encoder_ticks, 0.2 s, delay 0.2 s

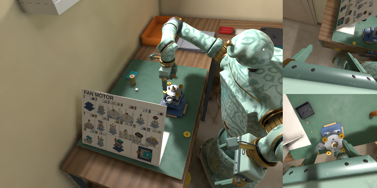R joints 132 40 -91 112 -105 120 65, 446 -153 1038, 0 0 -100, -53 -85 0, 78. L joints 140 83 -75 122 -108 124 -25, 400 340 1136, 43 -26 -86, -50 -87 1, 110. Torso joints 203. Base. Camera 617 565 1728, -3 -70 -72, -98 15 -11
3552,2499,1009,3319,854,3412,2787,78,3643,2995,1199,3433,821,3457,1759,110,203,0,0,2048

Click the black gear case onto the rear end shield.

3458,2449,965,3155,775,3356,2934,78,3643,2994,1199,3432,821,3458,1759,110,202,0,0,2048
